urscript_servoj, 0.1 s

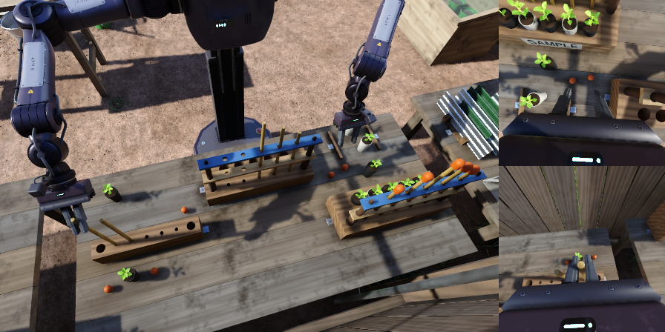R joints 106 78 -115 80 -36 2 -85, 636 -533 1058, 71 0 -71, 0 -100 0, 10. L joints 102 69 -125 110 -50 -17 -54, 490 327 920, 34 0 -94, 0 -100 0, 41. Torso joints 790. Base. Camera 943 -172 1780, -46 13 -88, 26 97 1
servoj([1.8458, 1.3621, -2.0120, 1.4010, -0.6218, 0.0333, -1.4835]) # right
rq_move(231) # right
servoj([1.7776, 1.2123, -2.1739, 1.9282, -0.8771, -0.2883, -0.9382]) # left
rq_move(159) # left
set_torso([0.790])
set_base([0.000, 0.000, 0.0000])

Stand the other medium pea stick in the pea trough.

servoj([1.8553, 1.3647, -2.0061, 1.4027, -0.6365, 0.0333, -1.4858]) # right
rq_move(254) # right
